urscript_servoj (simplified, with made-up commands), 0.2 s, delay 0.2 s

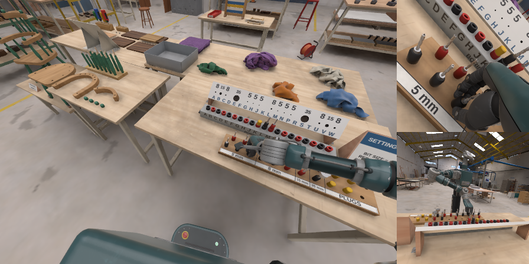R joints 81 56 -112 121 29 -60 87, 491 -151 39, 1 0 -100, 100 3 1, 11, tips 15 32 124, 24 58 126, 6 58 125, -10 40 63, -21 39 57. Torso joints 738. Base. Camera 126 12 612, 60 13 -79, 22 -98 0
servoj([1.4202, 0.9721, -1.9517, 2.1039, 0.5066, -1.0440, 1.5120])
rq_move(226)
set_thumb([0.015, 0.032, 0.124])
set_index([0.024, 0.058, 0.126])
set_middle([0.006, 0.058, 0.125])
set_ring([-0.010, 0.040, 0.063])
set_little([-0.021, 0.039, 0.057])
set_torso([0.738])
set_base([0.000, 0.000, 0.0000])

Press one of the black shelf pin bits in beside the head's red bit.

servoj([1.4195, 0.9705, -1.9513, 2.1008, 0.5073, -1.0427, 1.5113])
rq_move(255)
set_thumb([0.018, 0.053, 0.116])
set_index([0.022, 0.046, 0.122])
set_middle([0.006, 0.047, 0.120])
set_ring([-0.010, 0.040, 0.059])
set_little([-0.020, 0.039, 0.054])
set_base([0.000, 0.000, -0.0003])
